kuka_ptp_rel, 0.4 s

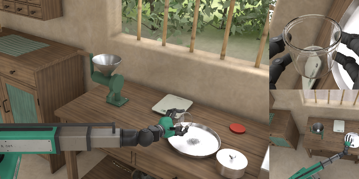R joints 99 103 103 83 -41 68, 67 -888 882, 52 -85 -8, -43 -18 -88, 64, tips 18 -42 146, 18 39 146, -18 39 146, -18 -41 147. Torso joints 573. Camera -947 -439 1629, 86 -18 -48, -20 -98 2

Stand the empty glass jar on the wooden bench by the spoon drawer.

PTP_REL {A1 0.82, A2 -20.4, A3 -20.3, A4 0.23, A5 -3.11, A6 -32.23}
GRIP(49.2)
